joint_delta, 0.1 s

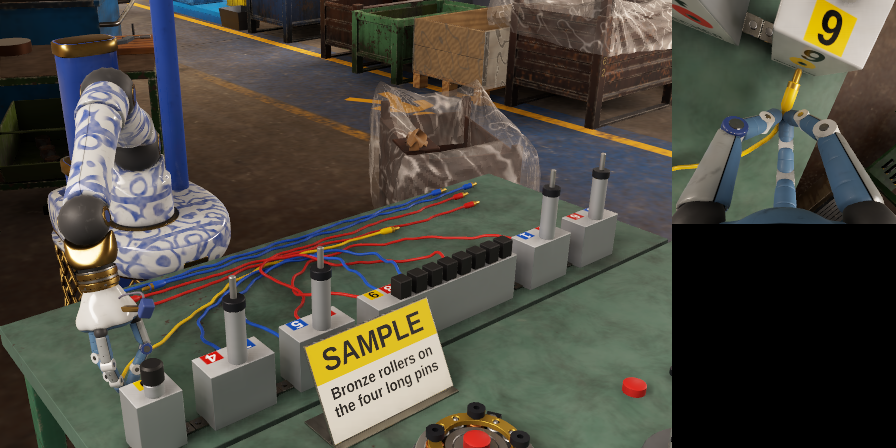R joints 30 50 -2 65 14 49 61, 643 -308 54, 31 -2 -95, -17 -99 -4, 0, tips 0 -11 147, 6 4 148, -3 5 143. Torso joints 505. Base. Camera 1654 -671 764, -73 56 -40, 61 79 -1

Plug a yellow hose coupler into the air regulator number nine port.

R496512498476499510506522t500524486i472483476m519486484 B500500500
